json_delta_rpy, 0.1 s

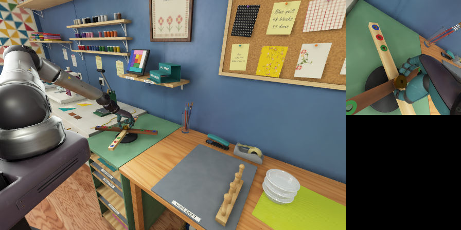R 606 73 847, -1 1 -100, 73 -68 -1, 43, tips 15 18 125, 24 76 125, 6 76 126, -10 40 66, -21 39 60. Base. Camera -187 -437 1328, 89 22 -40, 25 -97 2

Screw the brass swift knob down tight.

{"arm": {"rotation": {"roll": -0.1, "pitch": -0.1, "yaw": 8.1}}}
